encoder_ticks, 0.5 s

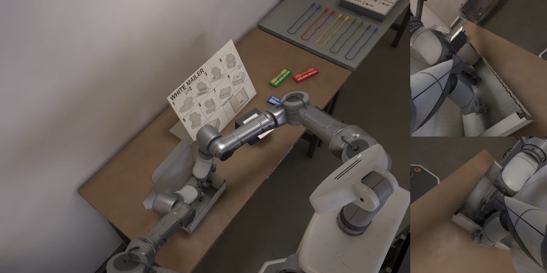R joints 51 41 -62 107 70 -75 -20, 566 -112 44, 0 -33 -94, 2 94 -33, 22, tips 16 32 133, 25 70 135, 7 72 134, -11 44 67. L joints 78 42 -105 106 80 -19 -17, 563 23 19, 10 -2 -99, 7 100 -1, 58, tips 13 -16 134, 26 -91 135, 7 -89 135, -11 -44 70. Torso joints 753. Base. Camera 96 428 1376, 37 -43 -82, -81 -58 -7
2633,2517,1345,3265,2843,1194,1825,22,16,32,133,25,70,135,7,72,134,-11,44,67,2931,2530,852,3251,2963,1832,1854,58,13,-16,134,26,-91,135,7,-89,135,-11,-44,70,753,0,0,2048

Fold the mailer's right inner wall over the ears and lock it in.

2645,2504,1327,3251,2833,1172,1835,5,17,48,129,25,66,134,7,66,133,-11,44,67,2923,2525,846,3239,2965,1834,1847,60,12,-13,134,26,-90,135,7,-88,135,-11,-44,70,752,0,0,2048
